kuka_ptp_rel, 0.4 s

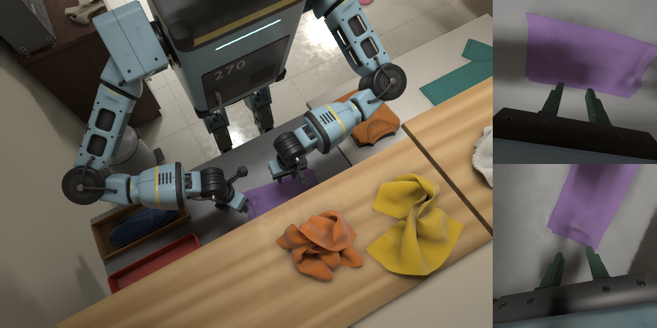R joints 62 54 -83 122 51 -66 -50, 359 -189 79, 18 21 -96, 84 48 26, 40. L joints 75 13 -96 101 59 -84 81, 350 -5 79, 6 -1 -100, -17 -99 0, 39. Torso joints 499. Base. Camera 610 -234 1045, -35 13 -93, 47 88 -6

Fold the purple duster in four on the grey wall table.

R: PTP_REL {A1 3.53, A2 -9.19, A3 -2.94, A4 -6.57, A5 -2.98, A6 -3.97, A7 -8.60}
L: PTP_REL {A1 0.00, A2 7.21, A3 -0.85, A4 5.42, A5 -0.56, A6 2.89, A7 -0.62}
